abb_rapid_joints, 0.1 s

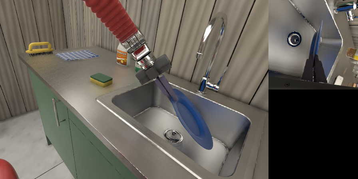R joints -9 27 99 -55 51 14, 674 -74 954, 35 -59 -73, 36 -63 68, 3. Camera 192 -282 1243, 67 57 -47, 69 -72 10
MoveAbsJ [-8.8,26.8,99.0,-55.2,50.5,14.3], vmax, fine, tool0;
g_MoveTo 3.2;

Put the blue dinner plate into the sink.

MoveAbsJ [-5.7,30.4,96.1,-54.0,48.8,12.7], vmax, fine, tool0;
g_MoveTo 0.0;
